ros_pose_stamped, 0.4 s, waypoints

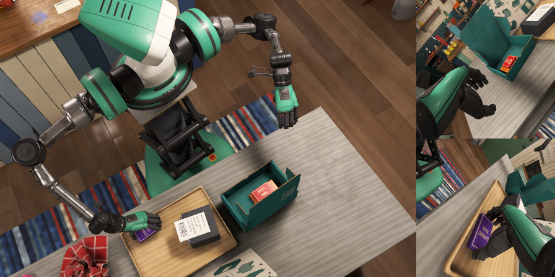R 399 -361 882, 30 -1 -95, 5 100 1, 85, tips 15 -4 125, 21 95 125, 4 96 125, -12 90 122, -28 91 109. L 431 263 1065, 10 -4 -99, -85 51 -11, 52, tips 15 -13 124, 21 -80 125, 4 -80 125, -12 -81 122, -28 -83 109. Base. Camera 926 -293 2395, -40 20 -89, 60 79 -9
right_pose: {position: {x: 0.3994, y: -0.3612, z: 0.8823}, orientation: {x: 0.026, y: 0.988, z: 0.000, w: 0.152}}
right_gripper: {position: 0.0850}
right_thumb: {thumb_x: 0.0149, thumb_y: -0.0041, thumb_z: 0.1245}
right_index: {index_x: 0.0212, index_y: 0.0953, index_z: 0.1253}
right_middle: {middle_x: 0.0039, middle_y: 0.0965, middle_z: 0.1252}
right_ring: {ring_x: -0.0123, ring_y: 0.0901, ring_z: 0.1217}
right_little: {little_x: -0.0280, little_y: 0.0913, little_z: 0.1085}
left_pose: {position: {x: 0.4312, y: 0.2632, z: 1.0655}, orientation: {x: -0.493, y: 0.868, z: -0.043, w: 0.034}}
left_gripper: {position: 0.0520}
left_thumb: {thumb_x: 0.0153, thumb_y: -0.0134, thumb_z: 0.1240}
left_index: {index_x: 0.0212, index_y: -0.0804, index_z: 0.1251}
left_middle: {middle_x: 0.0040, middle_y: -0.0804, middle_z: 0.1249}
left_ring: {ring_x: -0.0123, ring_y: -0.0809, ring_z: 0.1216}
left_little: {little_x: -0.0277, little_y: -0.0827, little_z: 0.1092}
base: {forward: 0.0000, left: 0.0000, turn_left: 0.000}

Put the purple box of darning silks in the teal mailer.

right_pose: {position: {x: 0.3996, y: -0.3612, z: 0.8910}, orientation: {x: 0.026, y: 0.988, z: 0.000, w: 0.153}}
right_gripper: {position: 0.0700}
right_thumb: {thumb_x: 0.0151, thumb_y: 0.0095, thumb_z: 0.1258}
right_index: {index_x: 0.0203, index_y: 0.0855, index_z: 0.1263}
right_middle: {middle_x: 0.0040, middle_y: 0.0918, middle_z: 0.1252}
right_ring: {ring_x: -0.0123, ring_y: 0.0883, ring_z: 0.1218}
right_little: {little_x: -0.0280, little_y: 0.0915, little_z: 0.1087}
left_pose: {position: {x: 0.4312, y: 0.2634, z: 1.0654}, orientation: {x: -0.493, y: 0.868, z: -0.043, w: 0.033}}
left_gripper: {position: 0.0523}
left_thumb: {thumb_x: 0.0154, thumb_y: -0.0136, thumb_z: 0.1240}
left_index: {index_x: 0.0212, index_y: -0.0805, index_z: 0.1253}
left_middle: {middle_x: 0.0040, middle_y: -0.0802, middle_z: 0.1249}
left_little: {little_x: -0.0278, little_y: -0.0831, little_z: 0.1099}
base: {forward: 0.0000, left: -0.0001, turn_left: 0.000}
